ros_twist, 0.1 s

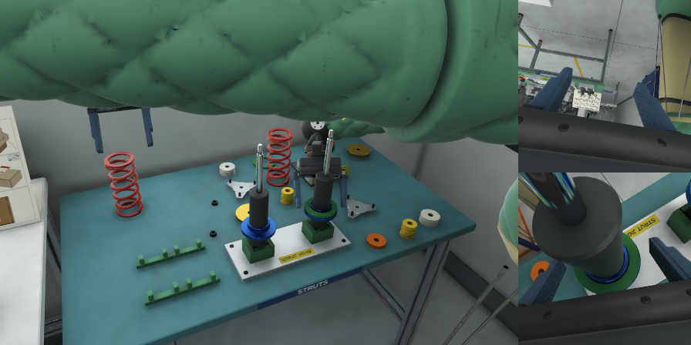R 563 192 123, -68 18 -71, 26 97 0, 108. L 542 643 387, -71 0 -70, 0 -100 0, 80. Camera -136 605 744, 79 -27 -55, -31 -95 2

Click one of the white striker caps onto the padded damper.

right_twist: {linear: {x: 0.100, y: -0.029, z: 0.033}, angular: {x: 0.00, y: 0.00, z: 0.00}}
right_gripper: {position: 0.108}
left_twist: {linear: {x: 0.000, y: 0.000, z: 0.000}, angular: {x: 0.00, y: 0.00, z: 0.00}}
left_gripper: {position: 0.080}
